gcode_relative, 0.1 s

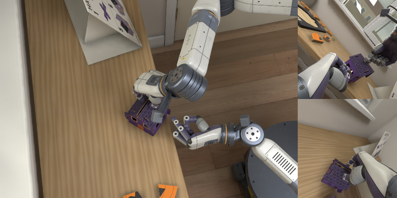R 606 -173 843, -1 0 -100, 70 -71 -1, 6, tips 16 34 123, 16 66 125, 6 44 68, -10 41 61, -22 40 55. L 534 -130 776, 62 -79 -4, -79 -62 1, 0, tips 21 -44 80, 17 -48 125, 6 -44 74, -10 -40 66, -22 -39 60. Camera 690 287 1835, -8 -43 -90, -98 21 -1

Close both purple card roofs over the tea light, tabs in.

T1 G91 G1 X0.0 Y0.0 Z0.0 A0.0 B0.0 C0.0 S0.0
